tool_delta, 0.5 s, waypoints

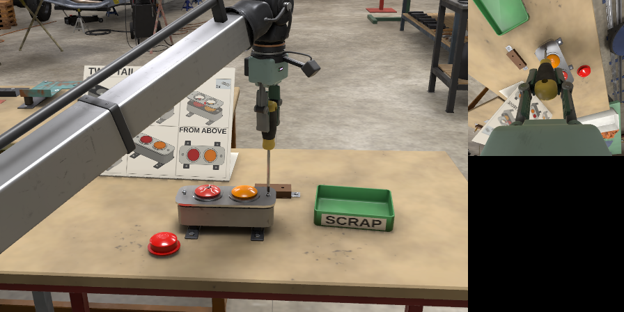R 63 358 1012, 0 100 0, -54 0 -84, 31. Camera 604, -1 39 92, 100 2 0

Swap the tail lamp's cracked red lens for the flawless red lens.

R498499499500501653491
